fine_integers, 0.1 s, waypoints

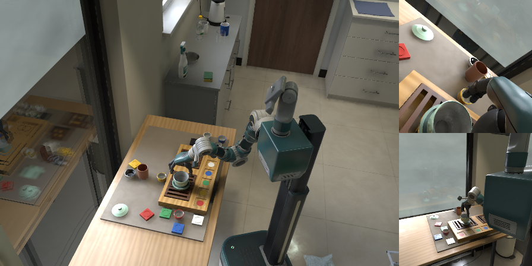R 439 -197 145, 0 0 -100, 90 -44 0, 83, tips 15 -2 125, 24 96 126, 6 96 125, -10 40 66, -21 39 59. Base. Camera 703 1066 1538, -20 -73 -66, -97 23 4
43903,-19709,14528,26632,16595,-16,8329,1482,-241,12468,2376,9577,12580,607,9597,12532,-962,4049,6551,-2138,3891,5928,0,0,0

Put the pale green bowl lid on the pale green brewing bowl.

46205,-19218,14995,26609,16560,-31,6361,1485,796,12470,2374,8536,12581,607,8395,12533,-963,4051,6556,-2145,3957,5860,-39,-28,-5
